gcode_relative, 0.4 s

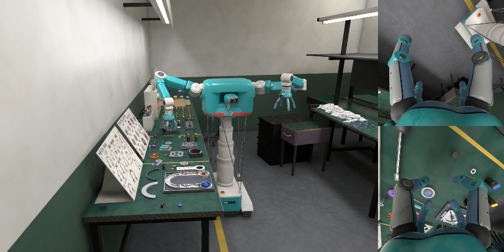R 276 -499 899, 0 1 -100, 28 96 1, 60, tips 0 -37 123, 37 0 123, 0 37 123, -37 0 123. L 393 359 1072, 0 0 -100, 0 -100 0, 126, tips 0 73 123, 73 0 123, 0 -73 123, -73 0 123. Base. Camera 2214 -402 1516, -95 3 -30, 4 100 -2

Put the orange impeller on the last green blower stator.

T1 G91 G1 X-0.1 Y0.0 Z0.0
T2 G91 G1 X-0.1 Y0.0 Z0.0
M100 (base) -47.6 -0.1 0.1
